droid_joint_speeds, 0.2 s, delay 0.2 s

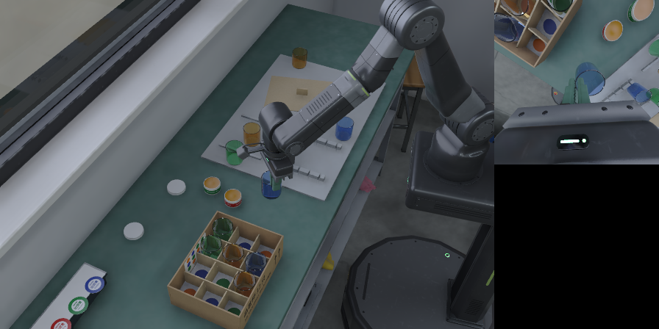R joints -36 43 83 -1 54 1, 519 254 984, 0 -1 -100, 58 -81 1, 5. Torso joints 535. Base. Camera 310 1194 2066, 20 -66 -72, -96 -28 -1

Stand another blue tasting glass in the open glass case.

[-0.22, 0.32, -0.65, 0.00, 0.33, 0.21, 1.00, 0.000, 0.000, 0.000, 0.00]
